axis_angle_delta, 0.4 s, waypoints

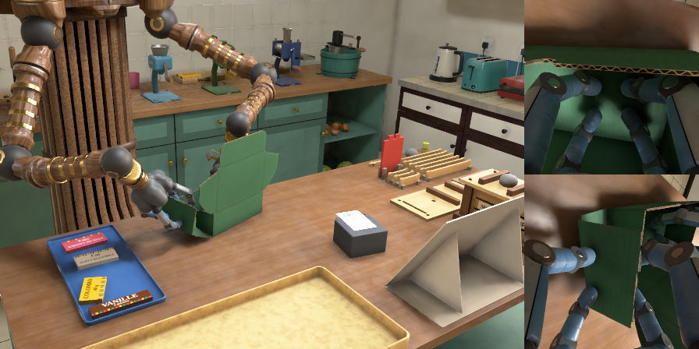R 655 -183 91, -1 67 -75, 69 54 47, 62, tips 0 -41 179, 41 0 179, 0 41 179, -41 -1 179. L 643 39 25, 0 -21 -98, -72 68 -15, 42, tips 0 30 178, 31 0 179, 0 -32 179, -31 1 179. Base. Camera 1764 -1063 807, -61 69 -39, 75 67 2

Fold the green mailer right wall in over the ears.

right position: 0.1 0.5 0.3; rotation: -0.99 -0.03 0.11 2.4; gripper: 6.2; thumb: 0.0 0.0 0.0; index: 0.0 0.0 0.0; middle: 0.0 0.0 0.0; ring: 0.2 0.3 -0.1
left position: -0.2 -0.1 -1.3; rotation: -0.98 0.17 -0.09 1.0; gripper: 5.7; thumb: 0.0 1.4 0.6; index: -0.1 -0.1 -0.1; middle: 0.0 0.1 -0.1; ring: -1.8 -0.5 0.6
base: 0.0 0.0 0.0
